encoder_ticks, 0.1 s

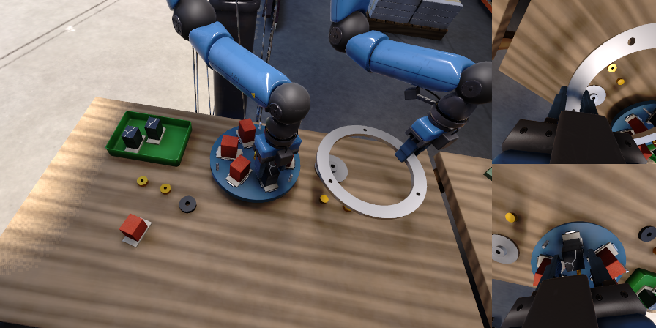R joints -36 26 70 0 -95 17, 491 84 125, 0 0 -100, 33 -94 0, 52. L joints 29 17 92 0 -109 -9, 478 436 176, 0 0 -100, 33 -94 0, 29. Torso joints 823. Base. Camera 838 -37 673, -54 9 -83, 4 100 8
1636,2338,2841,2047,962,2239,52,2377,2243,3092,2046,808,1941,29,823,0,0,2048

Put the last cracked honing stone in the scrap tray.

1636,2338,2825,2047,982,2239,52,2383,2244,3095,2060,802,1940,18,824,0,0,2048
